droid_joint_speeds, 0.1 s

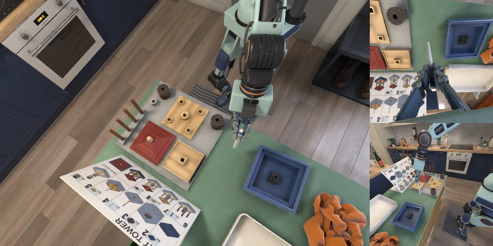R joints -33 22 10 94 -7 45 9, 484 379 259, 28 21 -94, -60 80 0, 11. Torso joints 405. Base. Camera 679 473 879, -13 -35 -93, -78 62 -13

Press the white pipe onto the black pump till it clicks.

[-0.25, 0.28, 0.13, -0.44, -0.10, 0.17, -0.02, 1.00, 0.000, 0.000, 0.000, 0.00]
